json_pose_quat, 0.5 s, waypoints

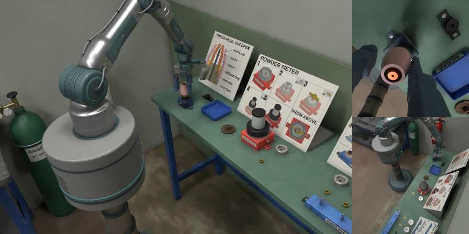R 614 152 96, 0 0 -100, 46 -89 0, 55. Camera -317 -992 1006, 48 65 -59, 76 -64 -11
{"arm": {"position": [0.614, 0.152, 0.096], "rotation": [0.001, -0.972, -0.234, -0.002], "gripper": 0.055}}

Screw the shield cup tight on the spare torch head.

{"arm": {"position": [0.628, 0.163, 0.096], "rotation": [0.001, -0.822, -0.569, 0.000]}}
